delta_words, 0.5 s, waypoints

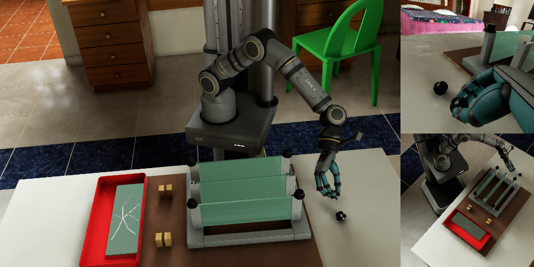R 297 898 844, 30 78 -54, -83 -7 -56, 13, tips 13 26 104, 20 50 105, 5 53 105. Base. Camera 937, -6 61 79, 100 9 0

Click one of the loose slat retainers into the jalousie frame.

R left 1 up 15 away 2 tipaway 0 close 13t501513496i499493498m500493497 B500500500
